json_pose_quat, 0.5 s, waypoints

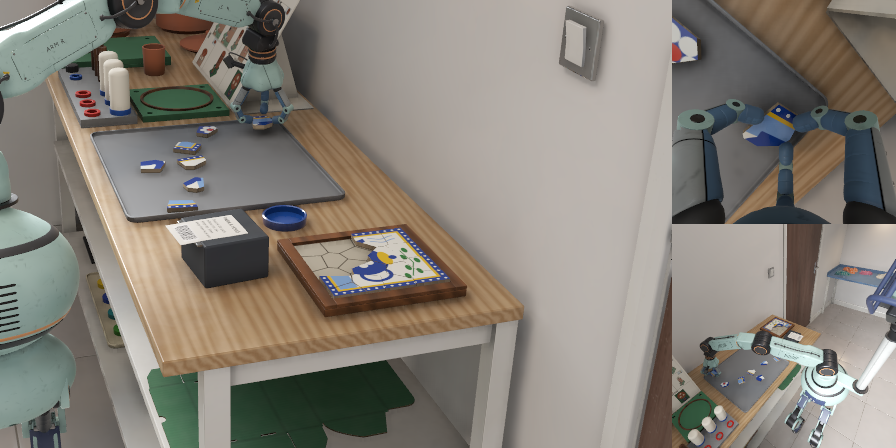R 329 -637 29, 18 -8 -98, 13 -99 10, 39, tips 0 -32 133, 17 10 129, -26 18 133. Base. Camera -1803 6 813, 85 -33 -42, -34 -94 4
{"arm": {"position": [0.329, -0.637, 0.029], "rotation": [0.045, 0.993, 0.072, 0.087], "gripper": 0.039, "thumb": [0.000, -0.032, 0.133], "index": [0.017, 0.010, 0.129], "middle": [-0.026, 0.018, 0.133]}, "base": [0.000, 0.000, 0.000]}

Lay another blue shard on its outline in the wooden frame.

{"arm": {"position": [0.146, -0.609, 0.050], "rotation": [0.027, 0.958, 0.277, 0.071], "gripper": 0.024, "thumb": [0.000, -0.027, 0.131], "index": [0.017, 0.010, 0.130], "middle": [-0.021, 0.010, 0.130]}}
